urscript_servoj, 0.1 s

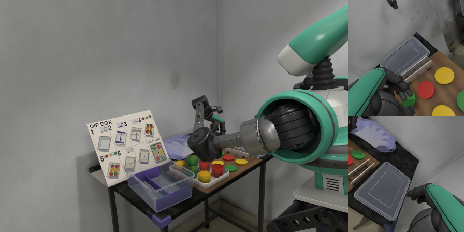R joints -31 57 64 140 74 -86 19, 353 -385 998, 1 0 -100, 100 1 1, 96, tips 15 -12 123, 21 106 124, 4 106 125, -13 107 122, -28 104 102. L joints 74 12 -55 73 82 -81 -41, 534 -66 925, -1 1 -100, 2 100 1, 15, tips 15 -32 125, 24 -62 125, 6 -62 126, -10 -40 66, -22 -39 59. Torso joints 223. Base. Camera -221 845 1341, 74 -62 -24, -65 -76 -5
servoj([-0.5458, 0.9934, 1.1206, 2.4419, 1.2952, -1.4941, 0.3229]) # right
rq_move(0) # right
set_thumb([0.015, -0.012, 0.123]) # right
set_index([0.021, 0.106, 0.124]) # right
set_middle([0.004, 0.106, 0.125]) # right
set_ring([-0.013, 0.107, 0.122]) # right
set_little([-0.028, 0.104, 0.102]) # right
servoj([1.2966, 0.2048, -0.9682, 1.2741, 1.4276, -1.4117, -0.7086]) # left
rq_move(215) # left
set_thumb([0.015, -0.032, 0.125]) # left
set_index([0.024, -0.062, 0.125]) # left
set_middle([0.006, -0.062, 0.126]) # left
set_ring([-0.010, -0.040, 0.066]) # left
set_little([-0.022, -0.039, 0.059]) # left
set_torso([0.223])
set_base([0.000, 0.000, 0.0000])

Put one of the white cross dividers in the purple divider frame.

servoj([-0.5457, 0.9923, 1.1211, 2.4417, 1.2961, -1.4940, 0.3222]) # right
servoj([1.3341, 0.0629, -0.9995, 1.1562, 1.3728, -1.3645, -0.6691]) # left
set_little([-0.021, -0.039, 0.059]) # left
